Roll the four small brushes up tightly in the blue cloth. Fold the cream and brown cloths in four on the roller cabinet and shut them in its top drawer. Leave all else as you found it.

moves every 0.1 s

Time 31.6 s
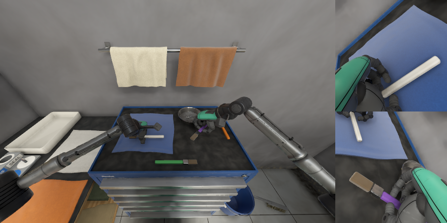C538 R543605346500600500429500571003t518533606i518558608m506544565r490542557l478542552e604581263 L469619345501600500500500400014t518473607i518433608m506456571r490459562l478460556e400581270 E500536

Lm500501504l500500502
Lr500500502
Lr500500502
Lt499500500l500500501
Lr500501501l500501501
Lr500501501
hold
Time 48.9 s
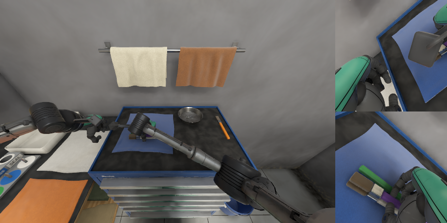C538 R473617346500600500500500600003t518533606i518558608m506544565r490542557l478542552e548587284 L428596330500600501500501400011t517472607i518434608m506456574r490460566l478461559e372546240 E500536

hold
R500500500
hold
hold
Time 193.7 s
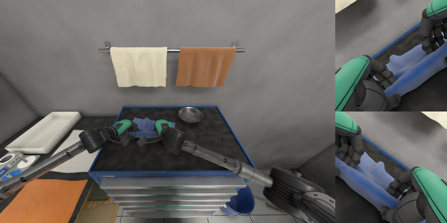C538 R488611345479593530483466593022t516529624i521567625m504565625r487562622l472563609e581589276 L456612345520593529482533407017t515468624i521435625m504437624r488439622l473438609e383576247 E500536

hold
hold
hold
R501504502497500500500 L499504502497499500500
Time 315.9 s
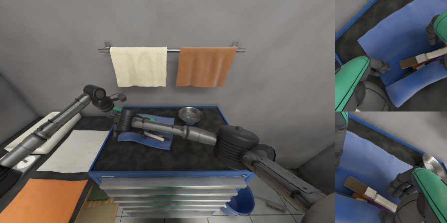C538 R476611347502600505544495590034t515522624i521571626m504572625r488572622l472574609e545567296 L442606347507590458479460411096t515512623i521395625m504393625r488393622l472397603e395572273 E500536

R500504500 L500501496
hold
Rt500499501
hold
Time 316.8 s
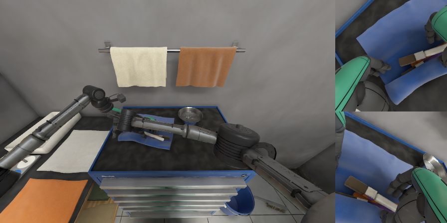C538 R476611347502600505544495590030t515525624i521569625m504571625r488567622l472569609e545566297 L442606346507590457479459411096t515512623i521395625m504393625r488393622l472397603e395572273 E500536

R499498500t500502500i500498500m500499500r500497500l500497500e499492503 L494498500
R498498501t501507499i500497500m500498500r500498500e498491503 L494499500
R497498501t500499500i500499500m501500500r500500499l501500500e497493502 L494498500
R496498502499500500500t500504499i500497499m500498499r500497500l500497500e497494501 L495498500
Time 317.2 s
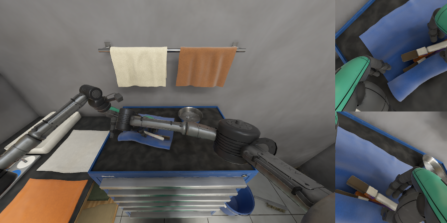C538 R475610347503600505544495590026t515527624i521567625m504570625r488566621l473568609e544563298 L439605346507590457479459411096t515512623i521395625m504393625r488393622l472397603e394571272 E500536

R495499502t500497501i500501500m500498500r500503500l500503500e494494501 L495498500
R494500503e494494501 L495499500
R494500502r500503500e493494501 L495499500
R494499503e495495500 L495499500
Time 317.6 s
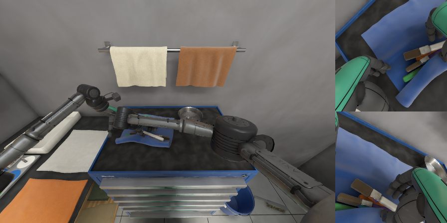C538 R472610348503600504544496590027t515525625i521567625m504568625r488568622l472570609e542560298 L437605346507590457479459411096t515512623i521395625m504393625r488393622l472397603e393571271 E500536

R494499502e495495500 L494498500
R495501503499500501500 L494498500
R495501502 L494498500
R497501502 L495498500
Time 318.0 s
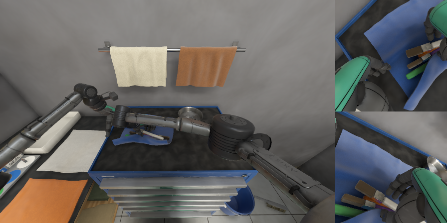C538 R470610349502600503544497590027t515525625i521567625m504568625r488568622l472571609e540559298 L435604346507590457479459411096t515512623i521395625m504393625r488393622l472397603e392570271 E500536

R498502501 L495498500
Rt501501499 L494498500
R500503500 L494498500
R500504500 L494499500
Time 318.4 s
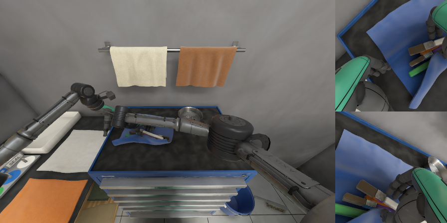C538 R470611349502600503544497590027t515526624i521567625m504568625r488568622l472571609e539559298 L433603346507590457479459411096t515512623i521395625m504393625r488393622l472397603e392570270 E500536

R500504501t501501500 L494499500
R500499500 L501500500
hold
Rt501500501
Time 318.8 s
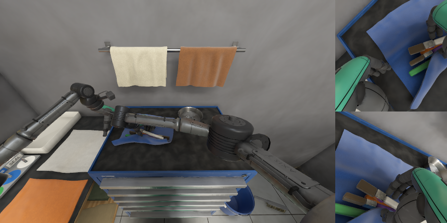C538 R470611349502600503544497590026t515526624i521567625m504568625r488568622l472571609e539559298 L433603346507590457479459411096t515512623i521395625m504393625r488393622l472397603e391570270 E500536

hold
hold
hold
hold
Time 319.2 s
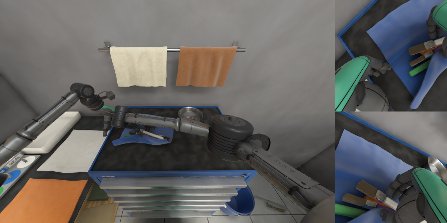C538 R470611349502600503544497590026t515526625i521567625m504568625r488568622l472571609e539559298 L433603346507590457479459411096t515512623i521395625m504393625r488393622l472397603e391570270 E500536

R500501501
R500500501t501496500i500504500m500504500r500504500l500503500 Lt500496501i500504501m500504500r500504500l500503502
R500496501499499500500t501489500i500510500m500509500r500509500l500509500 Lt500495501i500505501m500505500r500505500l500504502
R501491501499498500500t501482500i500515500m500514500r500511500l501511500 L500498500m500505500
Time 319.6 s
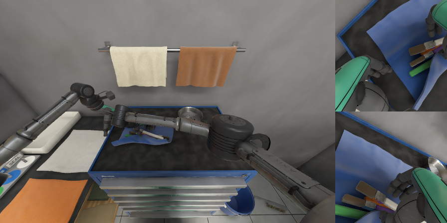C538 R470610350501600502543498590039t515520625i521574625m504574625r487574622l472576610e539559298 L433603346507590457479459411093t515508624i521403627m504397625r488397622l472400605e391570270 E500536

R502488501499497501500t501476499i500517500m500516500r500513500l500517499 L501497500t500494500m500505500r500504499l500502501
R503488500498497501500t500481499i500517500m500517500r500516500l500517497e509490504 L502496500500500499500t500495500m500505500r500504500
R507489498498494503500t499488500i500514500m500515500r500516500l500514496 L505496500502500498500i500496498m500504500r500504500
R511490497497491505500r500512500 L507495500504501497500t500496501i500494498m500501500r500503500l500502501
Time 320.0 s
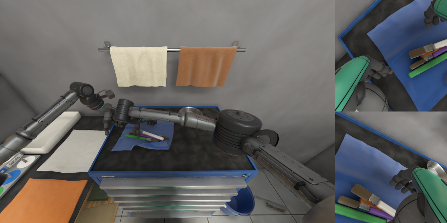C538 R472605349498600500537501593081t515497624i521594626m504594625r487593622l472596607e543556300 L434602346508591459478461410084t515503624i521405627m504403625r488402622l472401605e392569270 E500536

R516492495497488507500l500503499 L510495500505501496500t500500501i500492498m500501500r500500499l500499499
R519492493496487508500 L512494501505501495500i500496498r500501500l500501501
R521493492496486508500 L513493501506501494500t500501500
R521492493496485508500 L513494500506501494500i500503499
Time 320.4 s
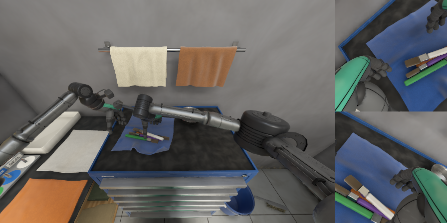C538 R479602347488599494519508598084t515497625i521596625m504596625r487597622l472597606e559557300 L439600347514593465474470408086t515503625i521401625m504403625r488403622l472402606e391570268 E500536

R520493493496485509500 L514495500506501495500i500499500m500501500
R519493493497486509500 L516496501505501496500t500494501i500503501m500503500
R517494494497488507500 L519499501505502498500t500488501i500505501m500504500
R514496495498491505500e525499493 L520500500505502499500i500506501
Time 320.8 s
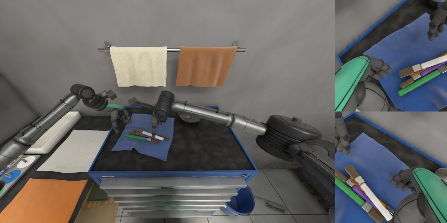C538 R486599344479597487499513599084t515497625i521596625m504596625r487597622l472597606e575559297 L446599347517594472471478407074t515495626i521405626m504406625r488403622l472403606e391572267 E500536

R509498497498495503500 L521501500505501499500t500505499i500499499m500498500
R506501498 L520501500505501499500i500498499
R504502498 L521501500505501499500
R503502499 L518501500505501499500
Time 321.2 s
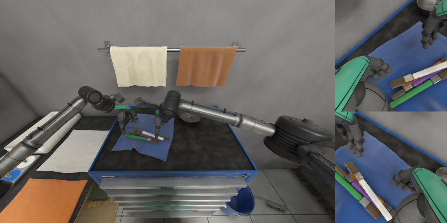C538 R488599343478596486496514599084t515497625i521596625m504596625r487597622l472597606e580559296 L454599348518596478470485406083t515502625i521404625m504404625r488403622l472403606e393574268 E500536

R502501499 L512501500
hold
hold
hold
hold
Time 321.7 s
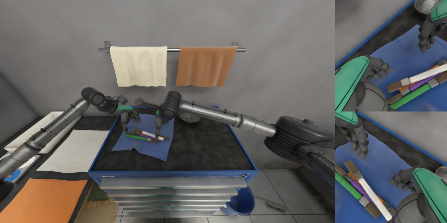C538 R488600343478596486496514599084t515497625i521596625m504596625r487597622l472597606e580559295 L456600348519596480469487406083t515502625i521404625m504404625r488403622l472403606e394575268 E500536

R510503505504500498500 L492502504504500502500
R519505509508501496500 L484506509509499503500
R525507511510502495500 L480508512512499504500
R523507511510501495500 L480508512512499503500
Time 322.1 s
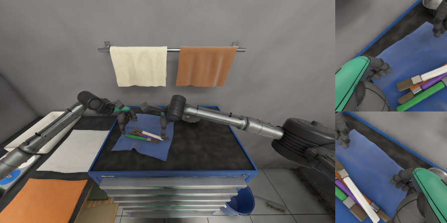C538 R496602347483598496499504600084t515497625i521596625m504596625r487597622l472597606e584559294 L450602352515599492470497405083t515502625i521404625m504404625r488403622l472403606e391575264 E500536

R523508511510501494500 L480507512512499503500
R523508511510502494500 L481508512512498503500
R519508510511502494500 L485510509512498503500
R514509508511502495500e506500497 L490510507512498503500
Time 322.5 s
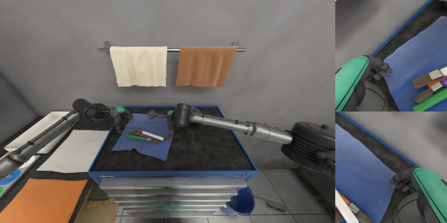C538 R505605351491599511500489599084t515497625i521596625m504596625r487597622l472597606e589560291 L443606357511599508472511405083t515502625i521404625m504404625r488403622l472403606e388575259 E500536

R509510505511503495500 L495510504512498502500
R505510503510504495500 L498510502510498502500
R501509501507502497500 L500510501506499501500
R500508501 L500508501
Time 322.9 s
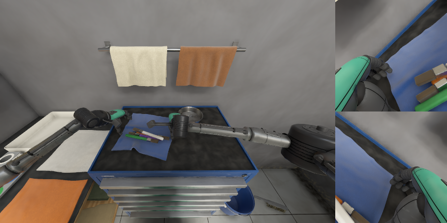C538 R507609353497597523503477597084t515497625i521596625m504596625r487597622l472597606e589561291 L442609358508598520474522406083t515502625i521404625m504404625r488403622l472403606e387577254 E500536

R500508501 L500507500
R499507501 L501506500
R497505500 L503505499
R495502500 L505503499
